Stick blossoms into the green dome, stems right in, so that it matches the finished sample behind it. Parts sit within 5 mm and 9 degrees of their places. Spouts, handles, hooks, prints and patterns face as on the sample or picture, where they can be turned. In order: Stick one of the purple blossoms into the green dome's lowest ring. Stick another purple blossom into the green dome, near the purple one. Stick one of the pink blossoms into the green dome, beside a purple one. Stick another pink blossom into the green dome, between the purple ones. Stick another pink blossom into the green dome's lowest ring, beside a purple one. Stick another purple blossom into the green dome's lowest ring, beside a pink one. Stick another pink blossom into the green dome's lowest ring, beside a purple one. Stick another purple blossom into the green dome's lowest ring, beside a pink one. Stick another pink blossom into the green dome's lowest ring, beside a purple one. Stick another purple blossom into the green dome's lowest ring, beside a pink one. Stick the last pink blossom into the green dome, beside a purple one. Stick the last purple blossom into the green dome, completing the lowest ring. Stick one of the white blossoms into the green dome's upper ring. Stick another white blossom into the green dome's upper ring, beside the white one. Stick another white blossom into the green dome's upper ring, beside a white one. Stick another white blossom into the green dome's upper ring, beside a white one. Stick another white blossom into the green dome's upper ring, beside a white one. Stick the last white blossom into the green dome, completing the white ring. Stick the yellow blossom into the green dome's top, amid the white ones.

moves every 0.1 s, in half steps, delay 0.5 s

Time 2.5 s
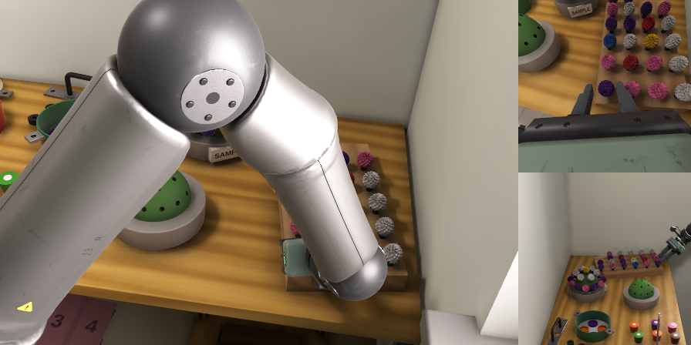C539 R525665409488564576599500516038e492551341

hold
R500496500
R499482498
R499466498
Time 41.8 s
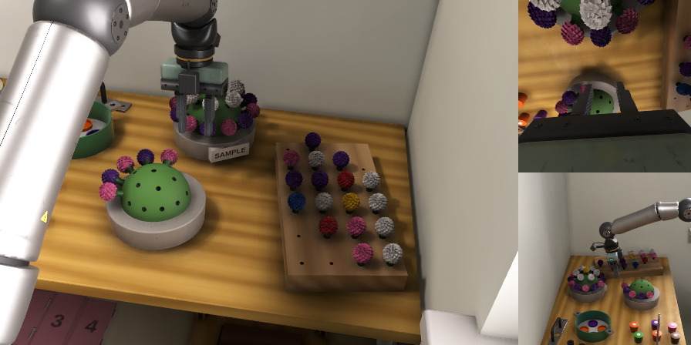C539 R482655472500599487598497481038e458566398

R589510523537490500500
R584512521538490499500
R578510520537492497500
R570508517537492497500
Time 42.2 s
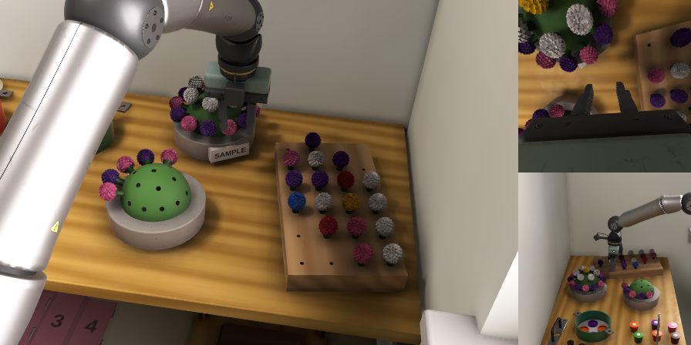C539 R502657478500599515599502488038e470565391

R560508516536492495500
R548506512529494495500
R533504509520496498500
R517502506512498500500
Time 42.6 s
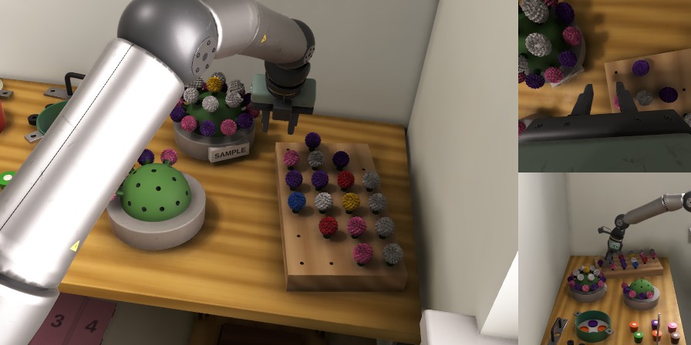C539 R521659482499591542600503497038e485569384

hold
R499500498500500500500
hold
R498504501
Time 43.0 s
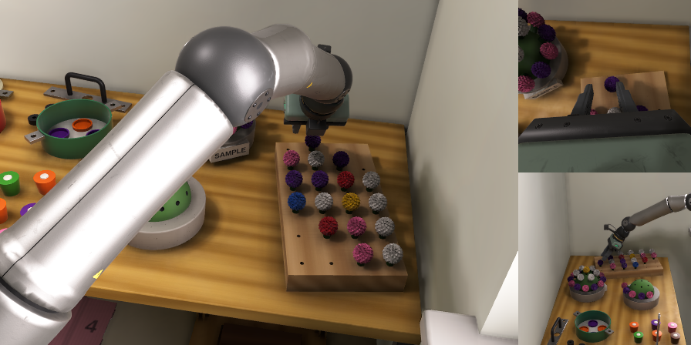C539 R533660485499579562600500502038e497575376

R499522510
R500540516
R500542516
R499530510
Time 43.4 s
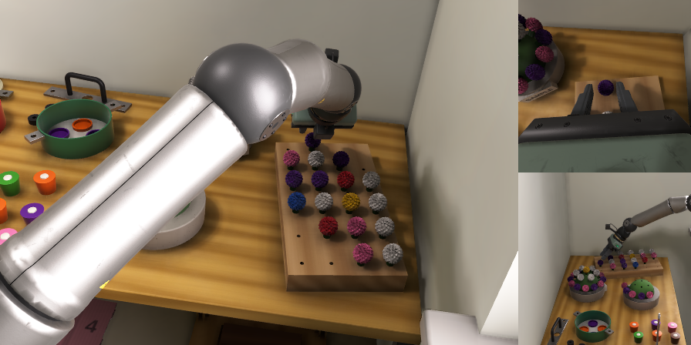C539 R535660486499577564600500503038e498576376

R499518505
R500508504500500500483
R501504502
hold
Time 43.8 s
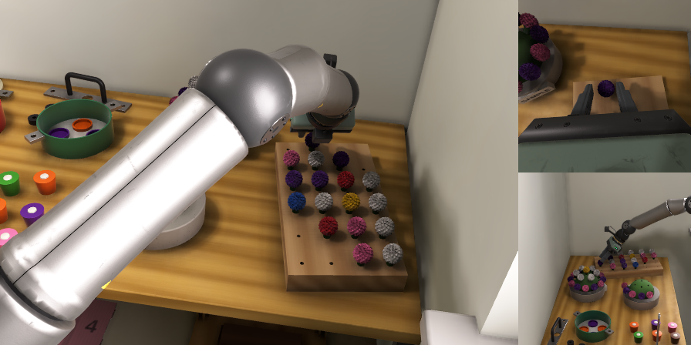C539 R534666488498577564600500503038e500581379

R500500500
R500492500
R500476500
R500458500
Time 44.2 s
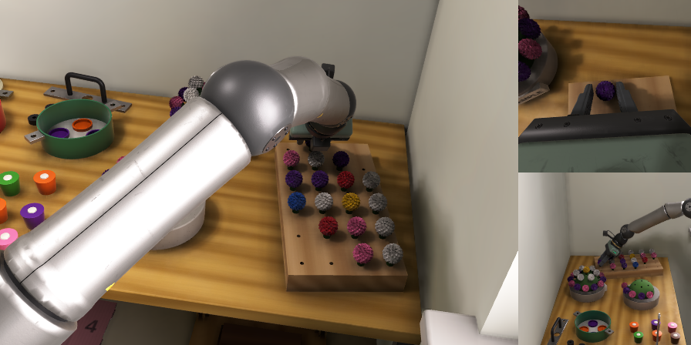C539 R534670489498577564600500503029e500583380

R500446500500500500496
R497442499
R488452495494500506500
R473468490486498512500
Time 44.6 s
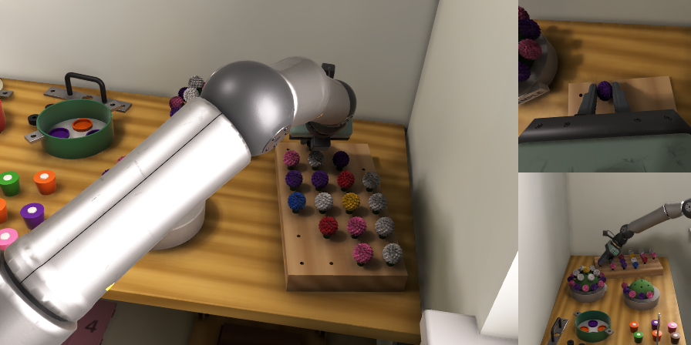C539 R534668489498577564600500503024e499582379

R463480487481498520500
R452488484476498526500
R445496481472498528500
R439502478472498528500
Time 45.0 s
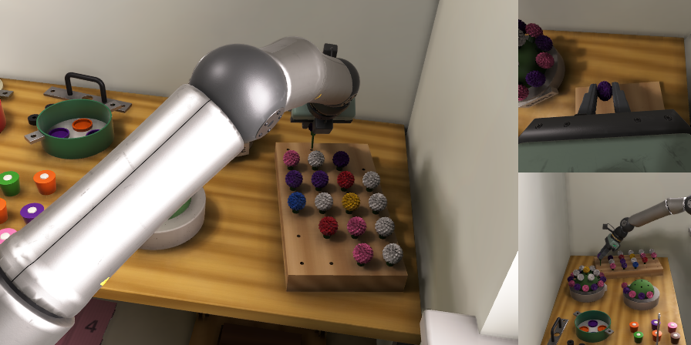C539 R534657489498577564600501503024e496576378

R437506474472500528500
R432508474472500528500
R430510471471498526500
R430512471471498526500
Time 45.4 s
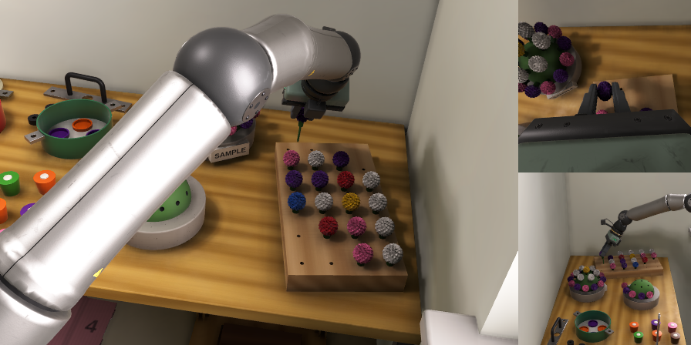C539 R525653486484585551598517503023e492575382

R430514471471498526500
R430514471471498526500
R435514471471498526500
R441516474471498526500
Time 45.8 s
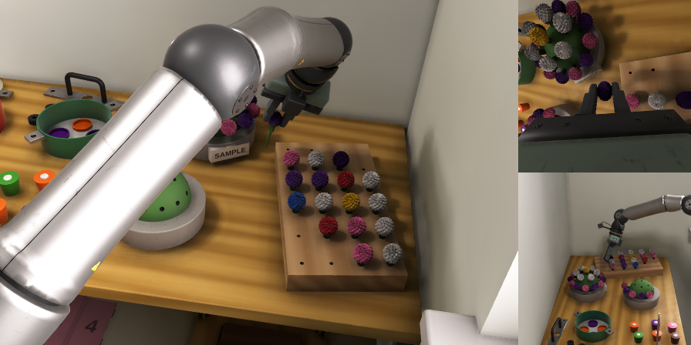C539 R510654480466588532593537497023e489576385

R446516478471498526500
R451514480472498523500
R460512482476498518500
R470510487483500514500
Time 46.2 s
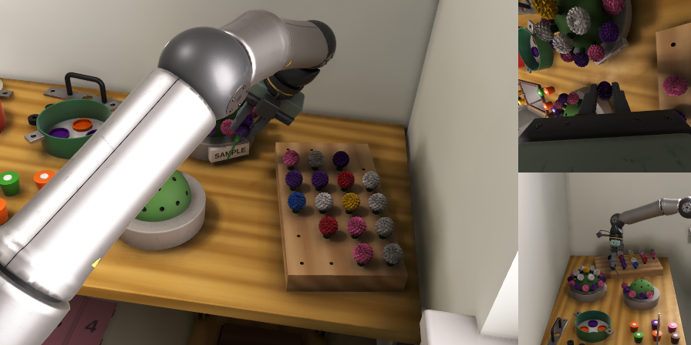C539 R495657474448585512584553488023e488580390

R484506493491500508500
hold
hold
hold
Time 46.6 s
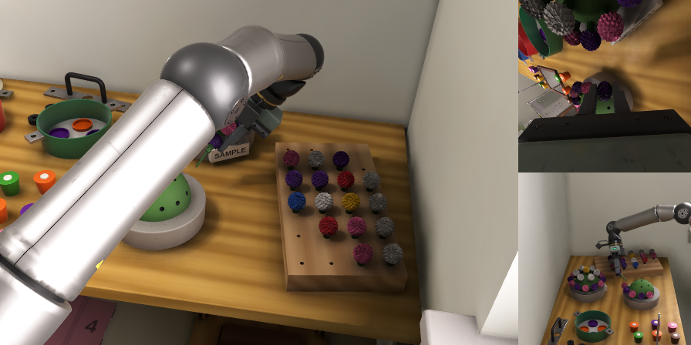C539 R483660469434575494574563476023e488588394

R501502497501504502500
R500502496502508503500
R496504493
R492506491
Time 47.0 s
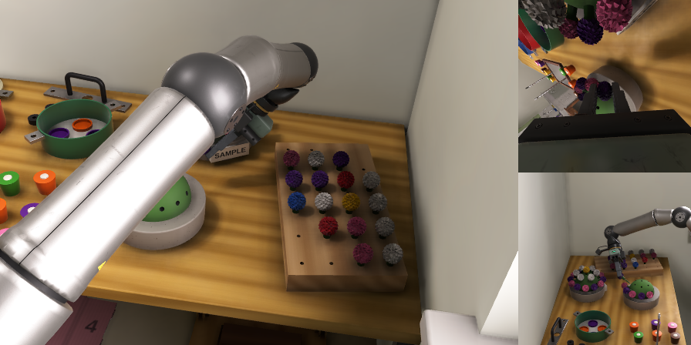C539 R480661467430571489571565472023e487589395

R485508486
R482510480
R479514475
R475514473
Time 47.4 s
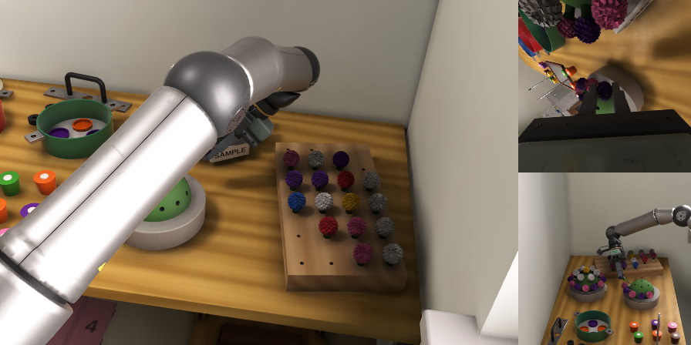C539 R480662466429570493569567470023e489588394

R478514474
R482512480
R489508488
R493504492
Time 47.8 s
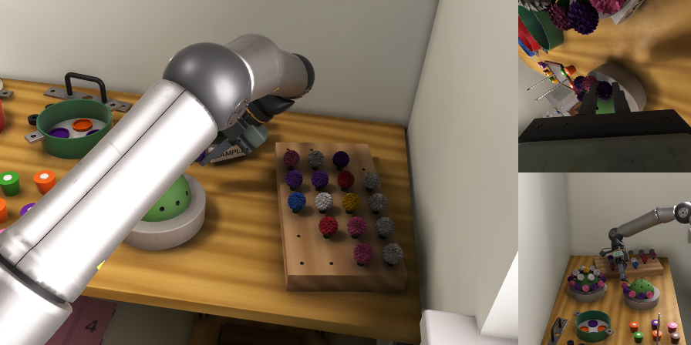C539 R477664463429570493568567470023e489583391

hold
hold
R496502498498498501511
R499500498
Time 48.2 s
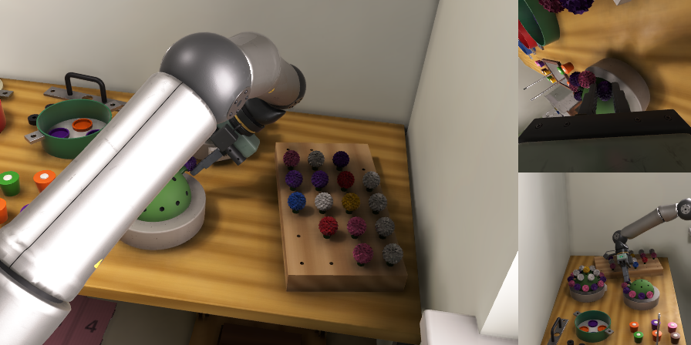C539 R474666460429570494568567470023e488580389

R500498500
R506492503
R518474503
R532458500499500498504
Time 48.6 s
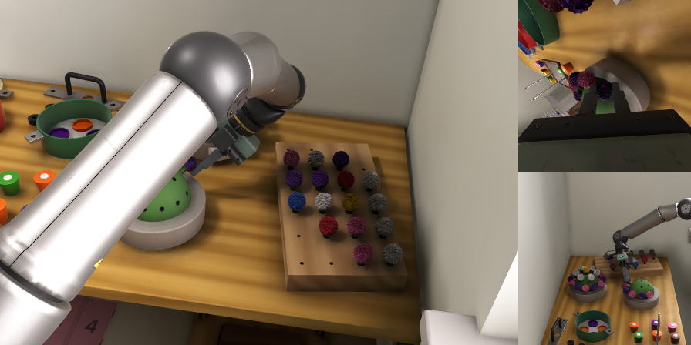C539 R474666460429570494569567471023e488580389

R545460490498504489500
R554472478498510480500
R562482464498514473500
R569490456498516469500
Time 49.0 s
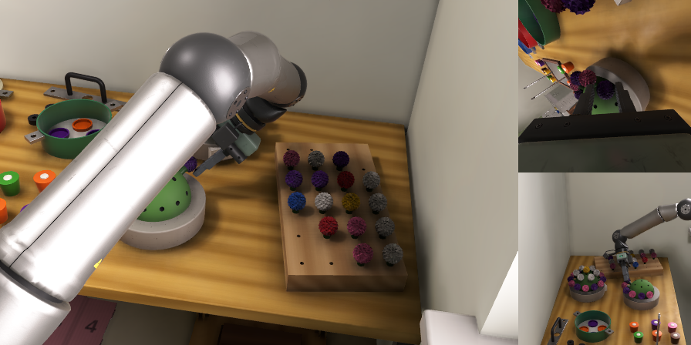C539 R476663460429570493569567471034e488580389

R575496450497518467500
R581500444499518466500
R587504438500520468500
R587506434502520467500
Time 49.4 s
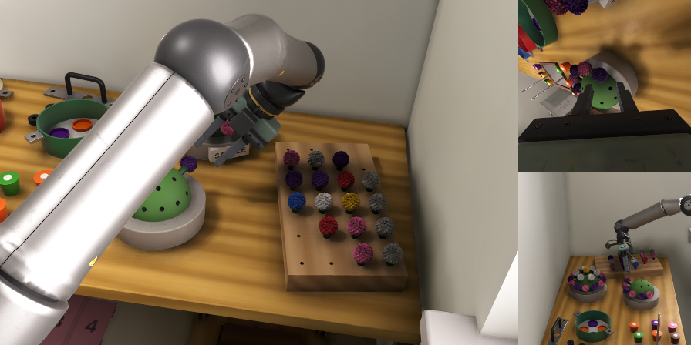C539 R487656455439579496575557465038e487572384

R588508433502520467500
R587508434503520468500
R587510434504520467500
R583508436507522468500
